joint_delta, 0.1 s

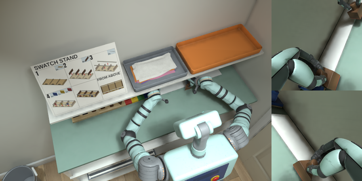R joints 42 54 -19 110 68 -85 54, 584 -256 85, 13 3 -99, 97 21 13, 12, tips 13 27 105, 18 52 105, 3 51 106. L joints 63 20 -37 95 56 -94 59, 588 -24 85, 11 -6 -99, -88 47 -13, 11, tips 13 -26 104, 19 -50 105, 3 -49 105. Torso joints 173. Base. Camera -144 337 1449, 51 -14 -85, -33 -94 -4

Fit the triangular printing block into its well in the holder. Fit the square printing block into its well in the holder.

R501500499500500499501488t500512497i500494498m501495498 L499501501501500500500489t502485495i499510496m501506497 B500550500
